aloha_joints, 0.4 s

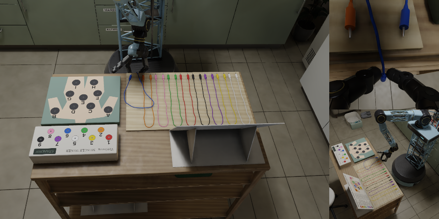R joints 26 80 12 129 8 -65 69, 535 -114 754, 56 -20 -81, -25 -97 7, 7, tips 0 -17 176, 30 121 160, 0 14 178, -30 125 157. Torso joints 705. Base. Camera 1691 -246 1970, -58 16 -80, 19 98 6
[0.462, 1.389, 0.211, 2.255, 0.131, -1.137, 1.212, 0.05, 0.000, -0.017, 0.176, 0.030, 0.121, 0.160, 0.000, 0.014, 0.178, -0.030, 0.125, 0.157, 0.705, 0.000, 0.000, 0.000]

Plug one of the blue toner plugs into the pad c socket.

[0.463, 1.389, 0.211, 2.255, 0.130, -1.137, 1.212, 0.00, 0.000, -0.012, 0.175, 0.030, 0.122, 0.159, 0.000, 0.006, 0.176, -0.030, 0.122, 0.159, 0.705, 0.000, 0.000, 0.000]
